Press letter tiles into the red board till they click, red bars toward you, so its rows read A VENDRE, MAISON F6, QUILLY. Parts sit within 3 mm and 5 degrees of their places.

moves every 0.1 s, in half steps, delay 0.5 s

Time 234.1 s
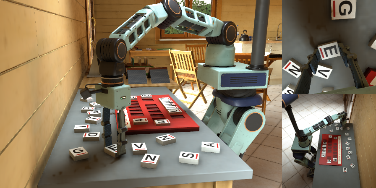C514 R479582443500600500432500574053e524484513

R509470565500482498500
R514482592502474498500e482428580
R517488611500468498500
R518494617500468498500
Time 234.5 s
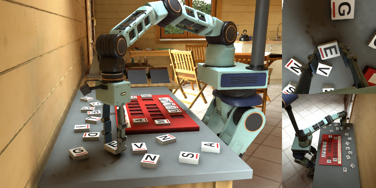C514 R479577443499600500432500573053e524479515

R518498615502468498500
R518500617502466498500
R518500617503466496500
R518500617503468496500
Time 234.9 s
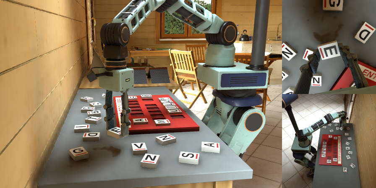C514 R481571459499600500421499561053e521462532

R518500615500468498500e511466585
R518500617500466498500e515470588
R518502617500466498500e518474580
R518502615502468498500e523474577
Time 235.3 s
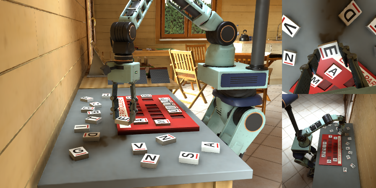C514 R485570485499600499408499539053e522449551

R517502611502470498500
R515502600500472498500
R511504575500478498500
R506506544502486500500
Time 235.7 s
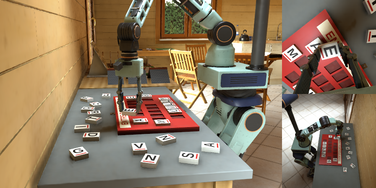C514 R490571514499600499401499511053e526442569

R503514519
R501520506
R500516502
R500506500500500500500
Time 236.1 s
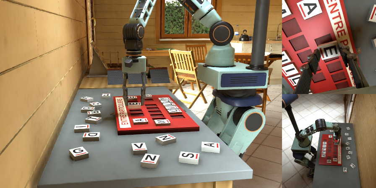C514 R493571535500600499400500491053e531438584

hold
hold
R500510500
R500518500
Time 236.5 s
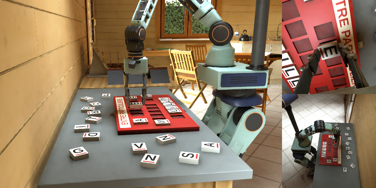C514 R494574538500600500401500488053e530439584

R500520500
R500518500
R500516500
R500516500
